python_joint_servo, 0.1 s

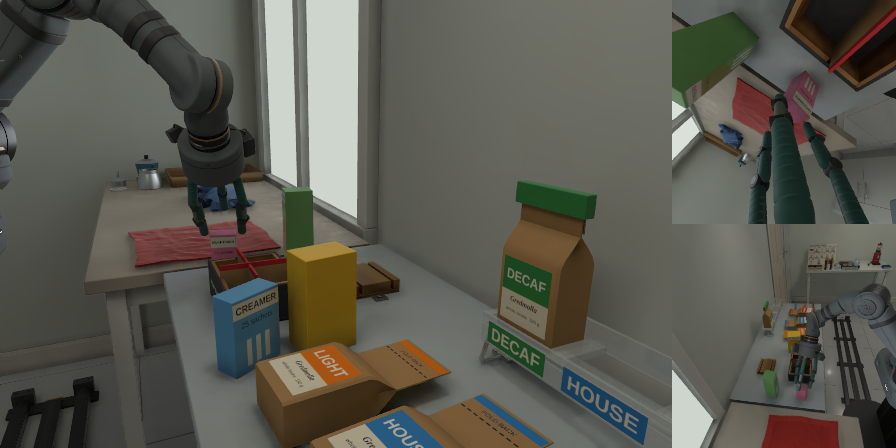R joints -64 93 35 100 20 73 -59, 509 121 889, 15 57 -81, -21 -78 -59, 64. Torso joints 673. Base. Camera 365 -765 1113, 38 89 -26, 92 -39 0
arm.servo_j([-1.109, 1.620, 0.606, 1.745, 0.343, 1.277, -1.031])
arm.gripper.move(0.064)
torso.move(0.673)
base.move(0.000, 0.000, 0.000)

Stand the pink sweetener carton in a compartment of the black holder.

arm.servo_j([-1.119, 1.624, 0.623, 1.753, 0.364, 1.249, -1.037])
arm.gripper.move(0.063)
